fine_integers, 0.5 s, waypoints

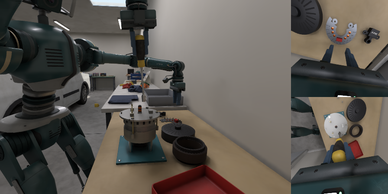R 455 -31 386, 5 8 -100, 92 39 8, 29. L 574 339 133, 0 0 -100, -46 89 0, 38. Base. Camera 595 -518 327, -24 95 -19, 97 24 0
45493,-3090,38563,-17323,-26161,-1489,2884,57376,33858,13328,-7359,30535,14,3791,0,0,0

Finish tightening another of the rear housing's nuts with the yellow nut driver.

42264,-7247,38321,-1405,-32112,-1767,0,57367,33869,13334,-7144,30569,57,3791,9,-29,-4
